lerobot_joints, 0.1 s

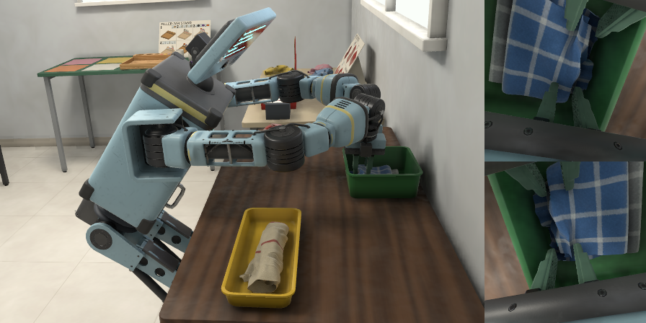R joints 127 16 -82 65 95 -93 -41, 629 -80 54, -5 15 -99, 100 1 -5, 26. L joints 132 4 -93 52 104 -88 -42, 636 13 53, -5 -13 -99, -100 1 5, 22. Torso joints 272. Base. Camera 474 -1522 645, -13 93 -35, 99 12 -6
{"right_j1.pos": 126.6, "right_j2.pos": 16.3, "right_j3.pos": -82.2, "right_j4.pos": 64.6, "right_j5.pos": 95.1, "right_j6.pos": -93.4, "right_j7.pos": -41.2, "right_grip.pos": 24, "left_j1.pos": 132.1, "left_j2.pos": 4.5, "left_j3.pos": -93.4, "left_j4.pos": 52.3, "left_j5.pos": 104.4, "left_j6.pos": -88.1, "left_j7.pos": -42.4, "left_grip.pos": 20, "t1.pos": 271.7, "forward.pos": 0.0, "left.pos": 0.0, "turn_left.pos": 0.0}

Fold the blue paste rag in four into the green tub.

{"right_j1.pos": 125.9, "right_j2.pos": 16.6, "right_j3.pos": -82.2, "right_j4.pos": 64.8, "right_j5.pos": 95.1, "right_j6.pos": -93.3, "right_j7.pos": -41.4, "right_grip.pos": 24, "left_j1.pos": 131.5, "left_j2.pos": 4.5, "left_j3.pos": -93.5, "left_j4.pos": 52.5, "left_j5.pos": 104.0, "left_j6.pos": -87.7, "left_j7.pos": -42.8, "left_grip.pos": 20, "t1.pos": 271.7, "forward.pos": 0.0, "left.pos": 0.0, "turn_left.pos": 0.0}
